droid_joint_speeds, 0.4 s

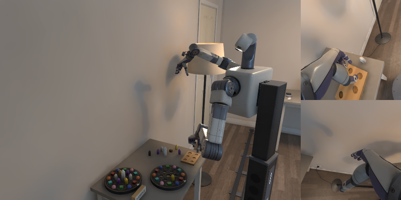R joints 98 23 -70 91 -116 97 -119, 605 -54 572, 0 0 -100, 100 0 0, 96, tips 15 -12 123, 21 106 124, 4 106 125, -13 107 122, -28 104 102. L joints -14 30 -41 118 -6 -56 31, 323 97 65, 0 1 -100, -93 38 0, 27, tips 15 -18 124, 15 -76 126, 6 -44 74, -10 -40 66, -21 -39 59. Torso joints 847. Camera -529 1269 886, 72 -62 -30, -66 -75 -2

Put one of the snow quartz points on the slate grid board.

[0.00, 0.00, 0.00, 0.00, 0.00, 0.00, 0.00, 0.00, 0.000, 0.000, 0.000, 0.000, 0.000, 0.000, 0.000, 0.000, 0.000, 0.000, 0.000, 0.000, 0.000, 0.000, 0.000, 0.19, -0.16, -0.15, -0.12, 0.06, -0.07, -0.17, 0.72, 0.000, 0.000, 0.000, 0.000, 0.000, 0.000, 0.000, 0.000, 0.000, 0.000, 0.000, 0.000, 0.000, 0.000, 0.000, 0.000]
